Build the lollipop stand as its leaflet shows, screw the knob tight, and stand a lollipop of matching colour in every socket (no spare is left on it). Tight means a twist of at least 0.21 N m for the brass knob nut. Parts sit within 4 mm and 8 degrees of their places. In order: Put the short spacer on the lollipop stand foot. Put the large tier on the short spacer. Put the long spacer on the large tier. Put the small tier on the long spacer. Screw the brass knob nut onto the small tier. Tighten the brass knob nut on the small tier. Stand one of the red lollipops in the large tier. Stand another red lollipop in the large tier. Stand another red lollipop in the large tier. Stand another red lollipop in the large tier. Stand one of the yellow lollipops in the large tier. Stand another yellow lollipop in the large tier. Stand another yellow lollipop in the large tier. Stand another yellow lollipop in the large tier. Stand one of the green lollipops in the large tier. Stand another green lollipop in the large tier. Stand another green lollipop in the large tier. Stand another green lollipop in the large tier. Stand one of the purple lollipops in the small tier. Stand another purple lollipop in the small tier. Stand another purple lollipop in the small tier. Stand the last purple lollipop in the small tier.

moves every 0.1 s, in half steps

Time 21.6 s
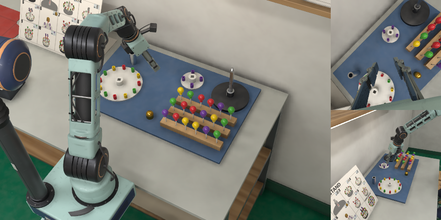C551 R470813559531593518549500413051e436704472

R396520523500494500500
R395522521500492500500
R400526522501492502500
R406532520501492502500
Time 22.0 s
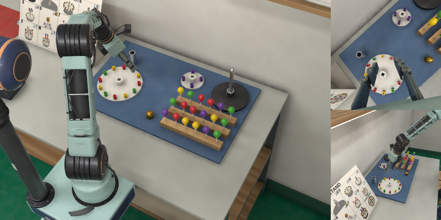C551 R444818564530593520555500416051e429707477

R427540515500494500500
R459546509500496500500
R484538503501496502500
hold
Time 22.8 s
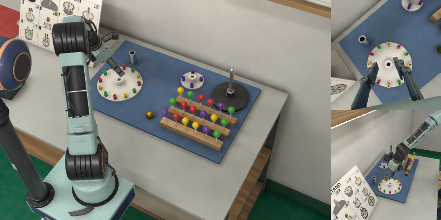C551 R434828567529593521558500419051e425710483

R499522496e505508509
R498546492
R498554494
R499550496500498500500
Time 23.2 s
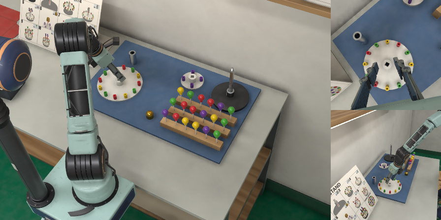C551 R434834566529593521558500418051e425713486

R501544496
R500534500
R498520501
R500506500
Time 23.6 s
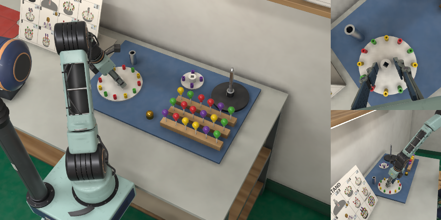C551 R433843565529593521558500419051e424716490

hold
R500500500500500500472
hold
hold
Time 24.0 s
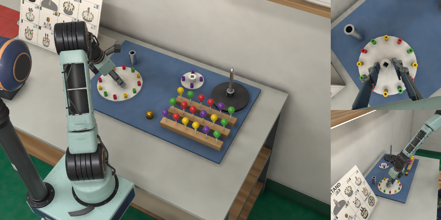C551 R433843565529593521558500419043e424716490

hold
hold
hold
R500494500
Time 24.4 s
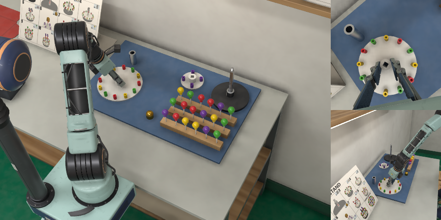C551 R433843565529593521558500419031e424716490

R500466500500502500500
R502436499500504500500
R508412499500506500500
R520406498500506500500
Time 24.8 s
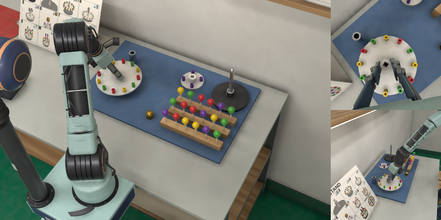C551 R434831565529593520556500417031e425711484

R551422490500508500500
R579448483500508500500
R593464483500508500500
R597466481499508498500
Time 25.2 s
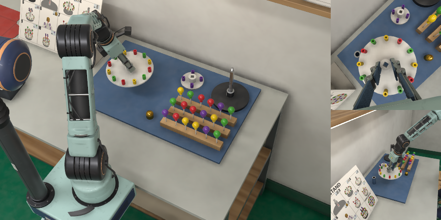C551 R449818562530593519552501414031e431706475

R599470481499508498500
R601470480500508500500
R599470481500508500500
R599468481499508498500
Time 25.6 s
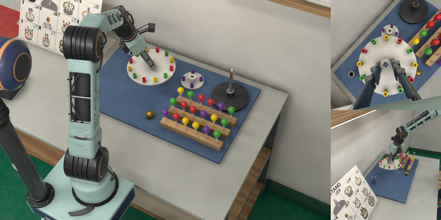C551 R471811558531594517546500411031e437704470

R599468481499508498500
R599470481499508498500
R597470481500508500500
R599470481502508499500
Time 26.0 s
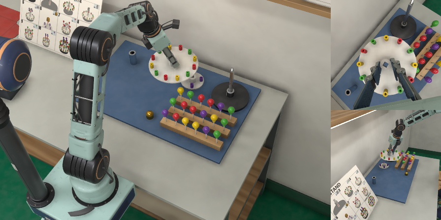C551 R493805553532594514541500409031e443704468

R598470479501508497500
R598468479499508498500
R597468481500508500500
R599470481499508498500e542512501
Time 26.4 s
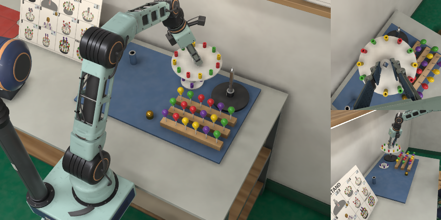C551 R514798549533594513536500407031e450705468

R599470481501508497500e543514503
R597470481502506499500
R593478481499506498500
R591488481499508498500
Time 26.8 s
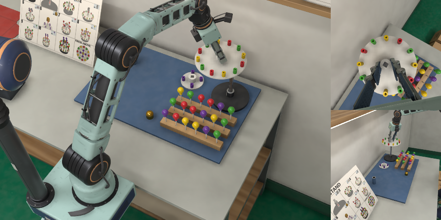C551 R535792544534594511531500405031e459709469

R561512489501508497500
R528532495501506497500
R508524499
R500508500
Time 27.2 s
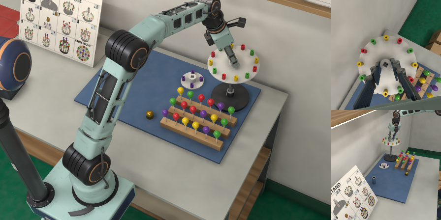C551 R545796543535593509526500404031e464713472

hold
hold
R498514501
R497528499501500502500
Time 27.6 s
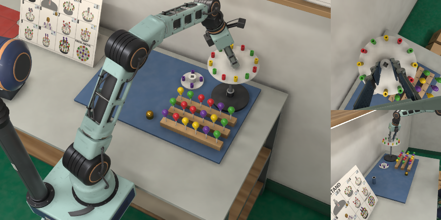C551 R544797543535593509526500404031e464713472

R497534499
R499530498
R500528500
R500532500
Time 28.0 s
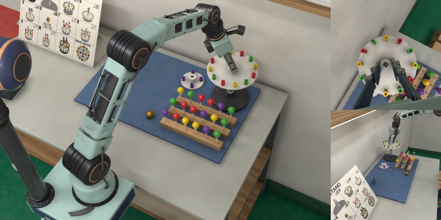C551 R544805542534593510526500404031e465714473

R498544501
R500558500
R500568500
R500570500
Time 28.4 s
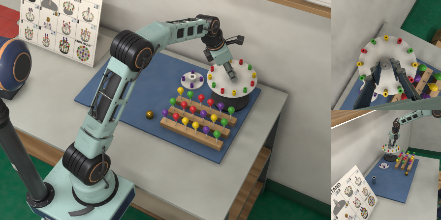C551 R544817542534593510526500404031e467717476

R500568500
R500562500
R498548501
R498530501
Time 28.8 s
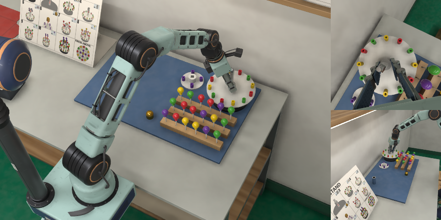C551 R544831542534593510526500404031e469721480

R500512500
hold
hold
R500502500500500500515
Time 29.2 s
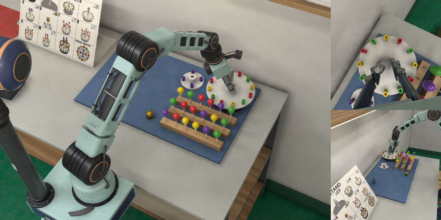C551 R544832543534593510526500404031e469722481

R500502500500500500513
hold
hold
R500482500
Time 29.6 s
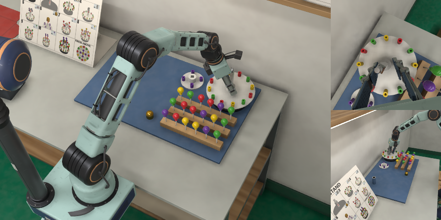C551 R544832542534593510526500404045e469722481

R500452500
R500424500
R500406500499500498500
R498400501
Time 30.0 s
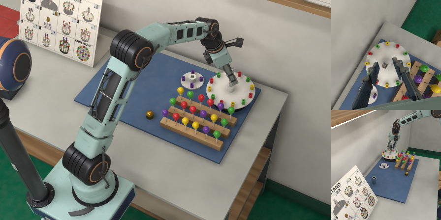C551 R544815542535593510526500404045e466717476

R497398503499500498500
R480416511501500497500
R448446529e472480490
R423480542499500498500
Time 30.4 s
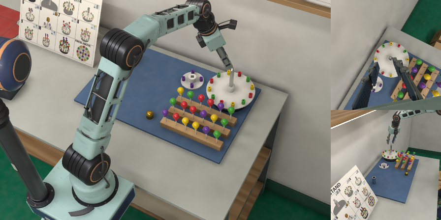C551 R538800545536593511527501404045e460711472

R414502547
R410512548499500498500
R410516548501500497500
R408516548
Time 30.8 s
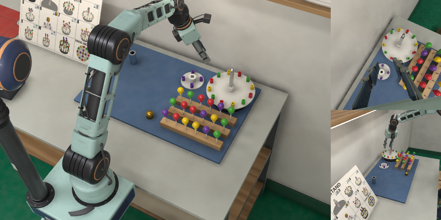C551 R517802557538592511527500404045e452710476

R412512547499500498500
R410514548499500498500
R410516548
R408516548502500499500
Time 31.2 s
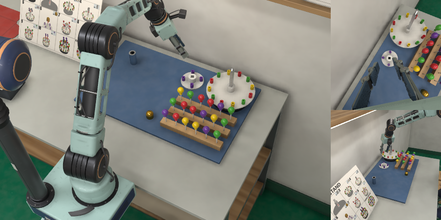C551 R499805567540591511527500404045e444712482

R410514548501500497500
R408512548
R412514547
R410514548502500499500
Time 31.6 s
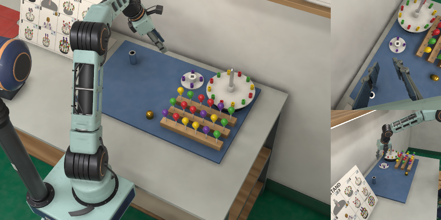C551 R477808579541591511526500404045e436716489

R412514547501500497500
R408514548501498497500e467530536
R408516548e467534536
R414518547501500497500e464540537
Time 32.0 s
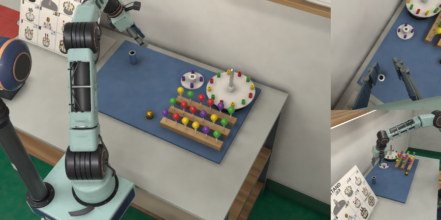C551 R457811590542590511527500404045e428722497

R417526543
R437536533
R466544517502498499500
R487538506
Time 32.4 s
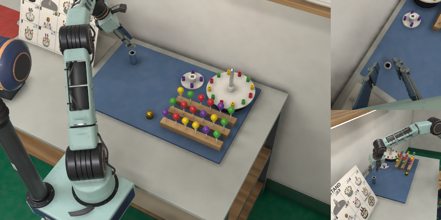C551 R446819595544589512527500404045e422731504

hold
R500502500500500500500
hold
hold
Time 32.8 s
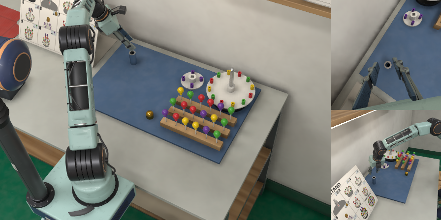C551 R446820596544589512527500404045e421732504

R502522499
R504544499
R504554501
R502548499
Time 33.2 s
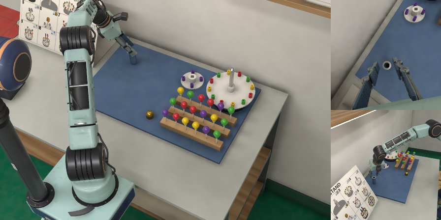C551 R447828596544589512527500404045e421734506

R500542500
R500536500
R500520500
hold
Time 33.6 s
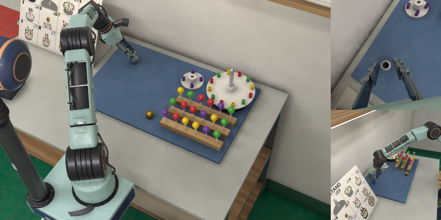C551 R447835596544589512527500404045e421737508

hold
R498500501500500500479
hold
R500500500
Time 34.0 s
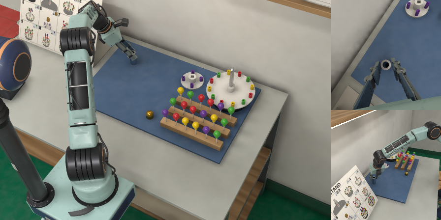C551 R446835596544589512527500404027e421737508

hold
hold
hold
R500494500500500500495
R500466500
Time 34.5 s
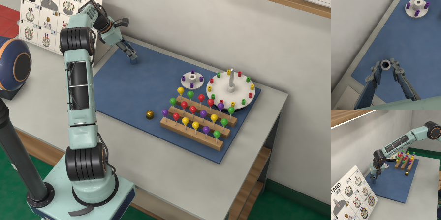C551 R446834595544589512527500404027e421737508

R500434500
R500408500
R502396499
R505394496
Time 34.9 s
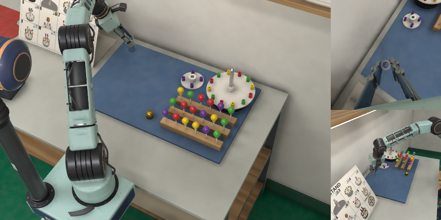C551 R447814595543589512527500404026e422730503

R516396491
R541414478
R565434467
R585460458
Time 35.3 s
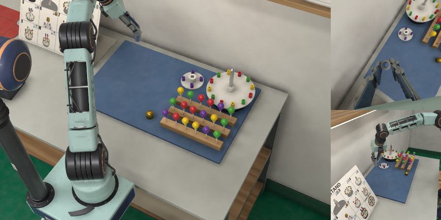C551 R457796590543589512527500404026e425722496

R590482454
R593492451e543464459
R595490449e542468459
R595490449
